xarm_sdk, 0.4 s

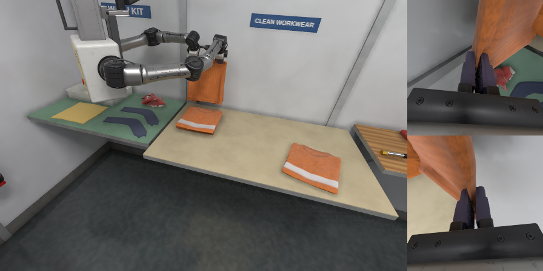R 761 -67 1208, 42 39 -82, 60 56 58, 7. L 640 64 1206, 42 40 -82, -60 -56 -58, 6. Base. Camera -126 -1194 1555, 47 68 -57, 84 -54 5
right.set_servo_cartesian([760.8, -66.7, 1207.6, 144.8, 0.2, 132.9])
right.set_gripper_position(66)
left.set_servo_cartesian([640.4, 63.6, 1205.9, -144.8, 0.4, -46.9])
left.set_gripper_position(52)
base.move(0.0, 0.0, 0.0)

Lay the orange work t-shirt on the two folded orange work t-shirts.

right.set_servo_cartesian([775.2, -59.1, 1196.7, 140.7, 0.2, 132.6])
right.set_gripper_position(0)
left.set_servo_cartesian([655.9, 72.6, 1195.5, -140.9, 0.1, -47.4])
left.set_gripper_position(43)
base.move(-0.1, 0.0, 0.0)
